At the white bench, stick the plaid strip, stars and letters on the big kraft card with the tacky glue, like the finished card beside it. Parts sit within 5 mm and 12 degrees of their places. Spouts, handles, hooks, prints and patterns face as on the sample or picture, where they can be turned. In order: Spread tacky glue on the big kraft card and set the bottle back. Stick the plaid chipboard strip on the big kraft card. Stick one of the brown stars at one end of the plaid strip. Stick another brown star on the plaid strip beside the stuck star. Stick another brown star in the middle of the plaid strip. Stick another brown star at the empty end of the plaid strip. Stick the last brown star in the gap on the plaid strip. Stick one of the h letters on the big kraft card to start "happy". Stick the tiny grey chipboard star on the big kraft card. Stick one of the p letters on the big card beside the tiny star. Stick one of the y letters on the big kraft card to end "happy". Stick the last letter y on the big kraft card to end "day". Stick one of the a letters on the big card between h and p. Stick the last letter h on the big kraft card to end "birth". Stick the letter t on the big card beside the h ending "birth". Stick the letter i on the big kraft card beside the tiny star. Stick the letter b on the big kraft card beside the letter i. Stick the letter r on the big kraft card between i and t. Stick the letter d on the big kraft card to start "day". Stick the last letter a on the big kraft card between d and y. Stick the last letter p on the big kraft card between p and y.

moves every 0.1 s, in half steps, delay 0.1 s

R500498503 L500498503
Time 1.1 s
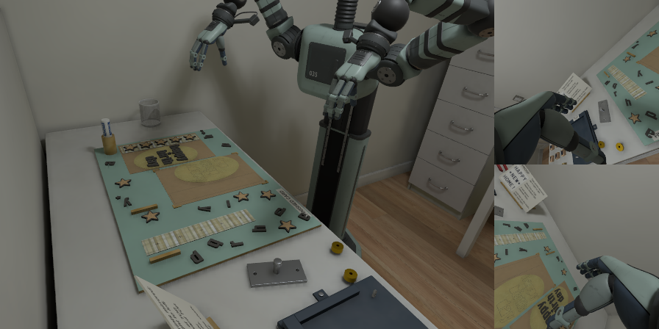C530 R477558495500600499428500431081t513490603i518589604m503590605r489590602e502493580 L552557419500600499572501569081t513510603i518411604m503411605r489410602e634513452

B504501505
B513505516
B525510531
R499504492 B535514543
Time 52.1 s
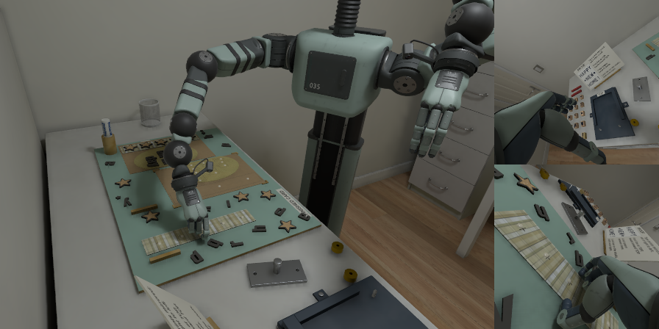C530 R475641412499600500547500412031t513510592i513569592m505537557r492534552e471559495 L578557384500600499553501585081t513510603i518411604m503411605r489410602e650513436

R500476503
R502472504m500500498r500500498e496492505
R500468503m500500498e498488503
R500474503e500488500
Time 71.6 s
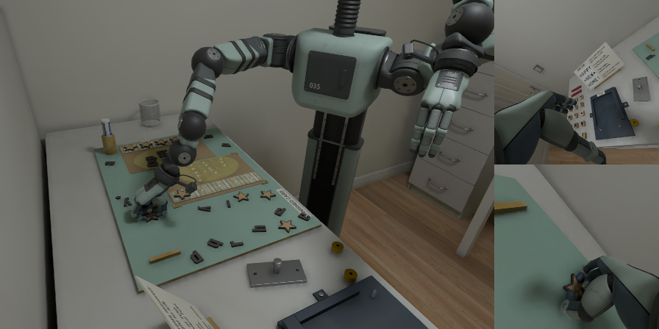C530 R442642424500600500408500461011t515522590i515555591m505537558r492534552e475555490 L578557384500600499553501585081t513510603i518411604m503411605r489410602e650513436

R500474503r500500498
R500476503
R499482502t500505498i501493498m500500498r500501498
R500490503
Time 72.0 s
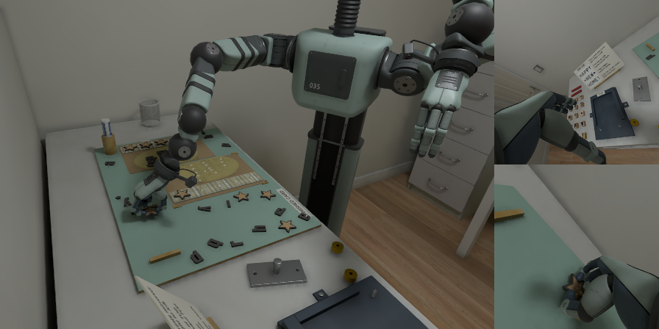C530 R442637424500600500408500461011t515522590i514556591m505537555r492534549e475552490 L578557384500600499553501585081t513510603i518411604m503411605r489410602e650513436

R500496503
Rm500501499r500501499
hold
R502498504499498502500
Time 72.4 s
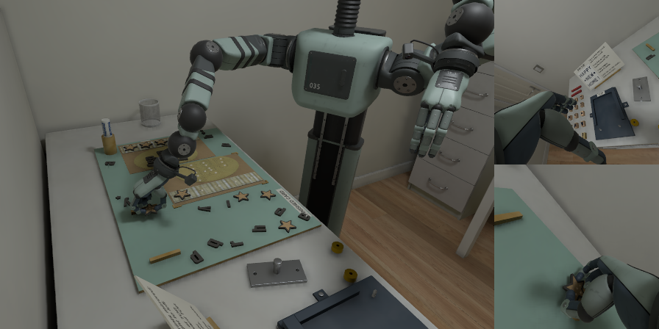C530 R442637424500600500408500461011t515522591i514555592m505537553r492535548e474552491 L578557384500600499553501585081t513510603i518411604m503411605r489410602e650513436

R512498514499494502500
R522498527500490500500
R534498541500486500500e471486535
R547498551500482500500
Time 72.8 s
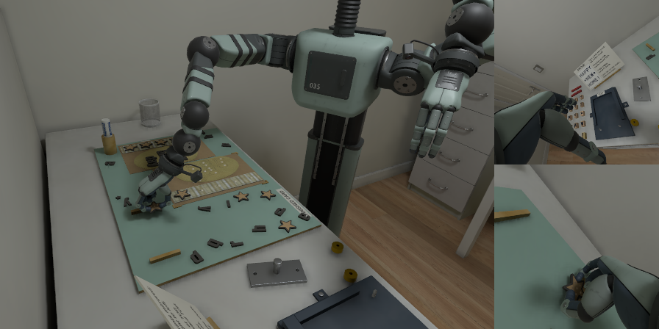C530 R446637428499600500410499455012t515522591i514555592m505538553r492536547e472550493 L578557384500600499553501585081t513510603i518411604m503411605r489410602e650513436

R556498562498478499500
R562498567498474499500
R567498571501472498500
R567498571501472498500
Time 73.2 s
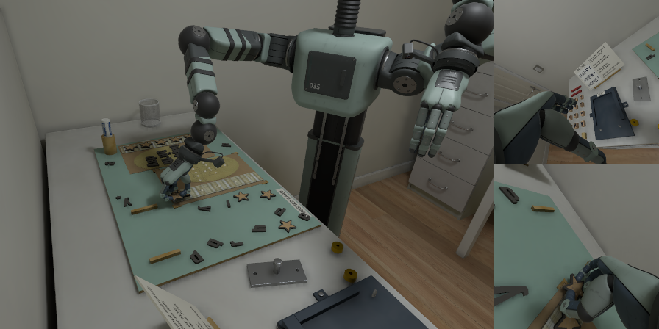C530 R460636443500600499421499438012t515522591i514555592m505538553r492536547e463543507 L578557384500600499553501585081t513510603i518411604m503411605r489410602e650513436

R560500563500476500500e480494543
R548500552500480500500
R535506537501486498500
R520510523501492498500
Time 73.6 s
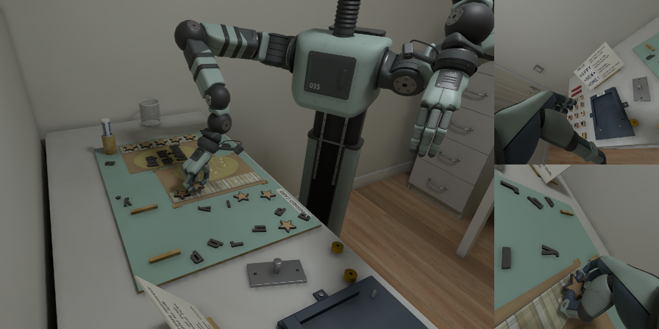C530 R470636453500600499431499427012t515522591i514555592m505538553r492536547e460542513 L578557384500600499553501585081t513510603i518411604m503411605r489410602e650513436

R509516512
R504518505
R503516502
R502510501
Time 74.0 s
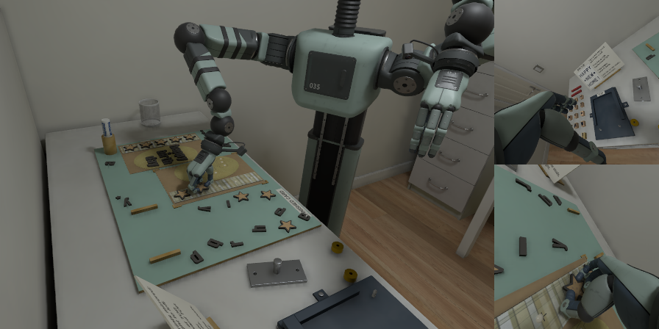C530 R472640455500600499433500426012t515522591i514555592m505538553r492536547e460545514 L578557384500600499553501585081t513510603i518411604m503411605r489410602e650513436

R500506503
hold
hold
Rt500504499i501495498
Rt500501499i500498499
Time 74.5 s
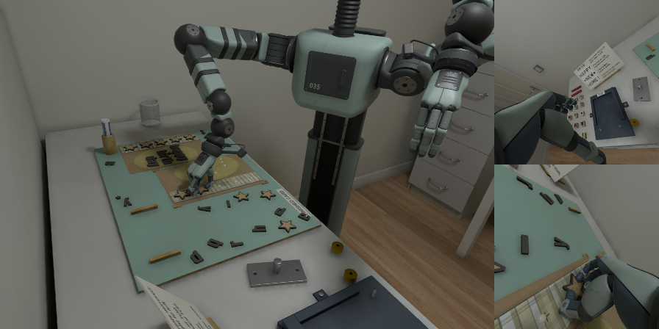C530 R472641455500600499433499426012t515522591i514555592m505538553r492536547e460545513 L578557384500600499553501585081t513510603i518411604m503411605r489410602e650513436

Rt500499500i500501500
hold
Rt500499500i500501500
Rt500498500i500501500
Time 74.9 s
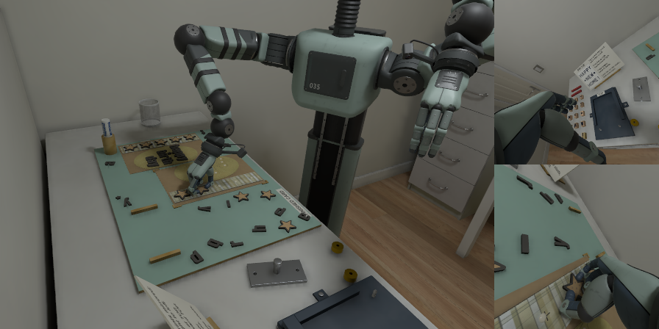C530 R472641455500600499433500426013t515521591i514556592m505538553r492536547e460545514 L578557384500600499553501585081t513510603i518411604m503411605r489410602e650513436

Rt499496500i499503500
Rt499495500i499505500
Rt500498500
hold
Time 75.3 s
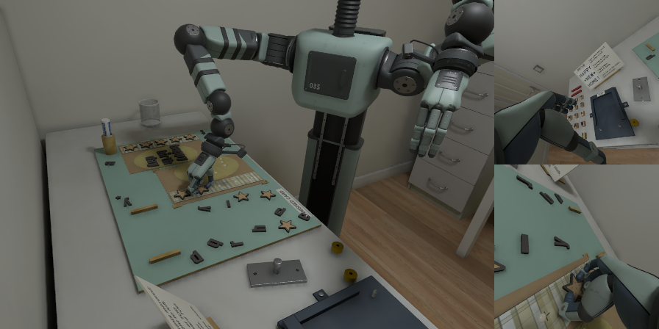C530 R472641455500600499433500426019t514517591i514560592m505538553r492536547e460545514 L578557384500600499553501585081t513510603i518411604m503411605r489410602e650513436

R500496500
R502488501500498500500
R506478499499496502500m500499503r500499502
R524478488499488502500t499500500m500500505r500499504
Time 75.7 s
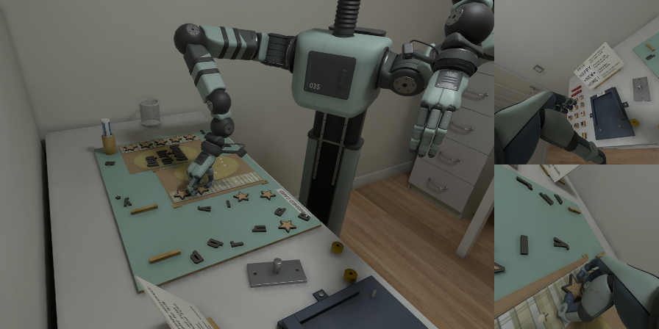C530 R472640455500600499434499425020t514517591i514562592m505538553r492536547e460544514 L578557384500600499553501585081t513510603i518411604m503411605r489410602e650513436

R547486475500478500500i500499500m500500505r500499505
R569492462501466498500m500500505r500499505e514504468
R584496453500456500500m500499504r500499504
R592498449500452500500
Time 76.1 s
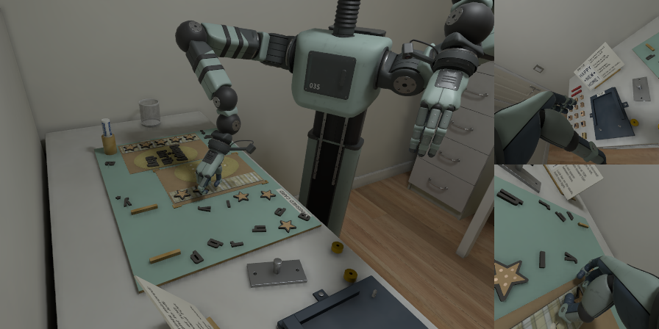C530 R484637448500600499450500414019t514517591i514561592m505537560r492534553e463543508 L578557384500600499553501585081t513510603i518411604m503411605r489410602e650513436

R597498445500450500500m500500502
R598498447500450500500r500500501
R597498448498448499500
R594496449498450499500e534514455
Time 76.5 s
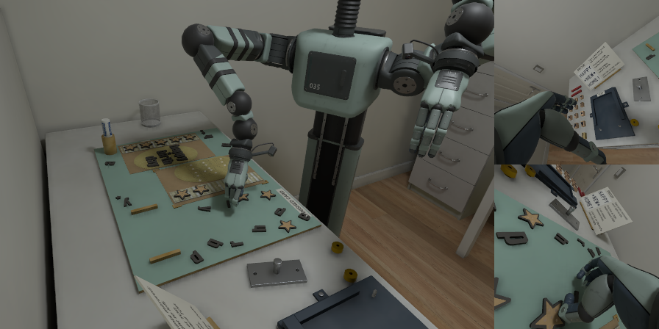C530 R505637436500600500486500401019t514517591i514561592m505537562r492533555e471543496 L578557384500600499553501585081t513510603i518411604m503411605r489410602e650513436

R592496449500452500500
R584498453500456500500
R570498460498462499500
R555496471498472499500
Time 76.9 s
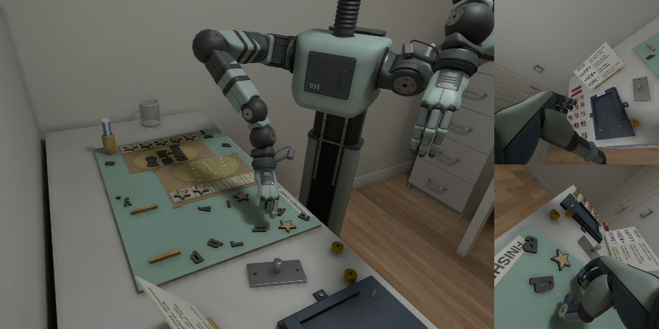C530 R524637425500600500521500402019t514517591i514561592m505537562r492534556e480545487 L578557384500600499553501585081t513510603i518411604m503411605r489410602e650513436

R540496480498480499500
R527498488500486500500
R515500494500490500500
R507500498
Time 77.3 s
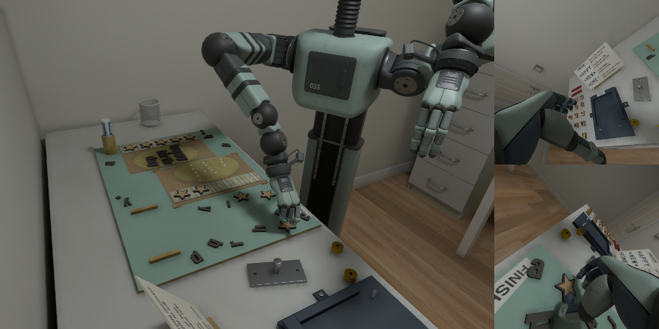C530 R533636420500600499535500406019t514517591i514561592m505537562r492534556e484545483 L578557384500600499553501585081t513510603i518411604m503411605r489410602e650513436

R502498501
hold
hold
hold
hold
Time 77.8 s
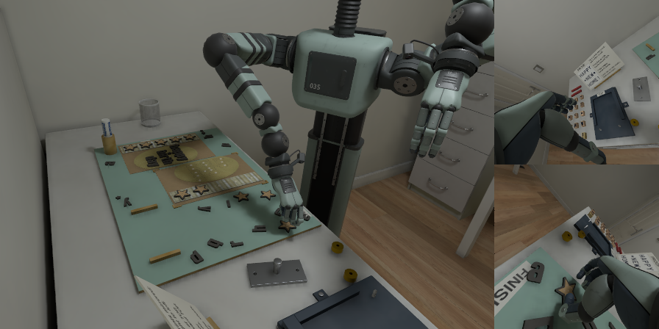C530 R533636420500600499536499407019t514517591i514561592m505537562r492534556e484545483 L578557384500600499553501585081t513510603i518411604m503411605r489410602e650513436

R498510503t500499500i500502500
R498520503
R499524502i500501500
R499520502
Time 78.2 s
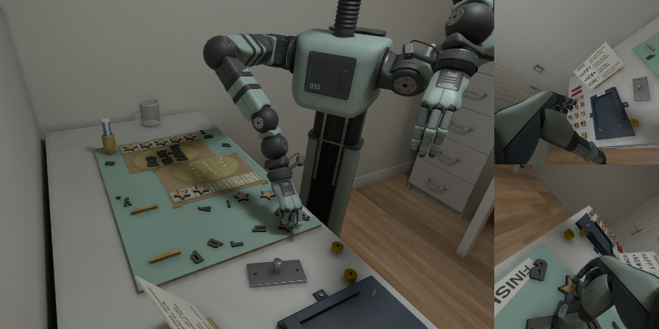C530 R533640420500600499536499407020t514517591i514563592m505537562r492534556e485548482 L578557384500600499553501585081t513510603i518411604m503411605r489410602e650513436

R500516503
R500510503
R499504502
hold
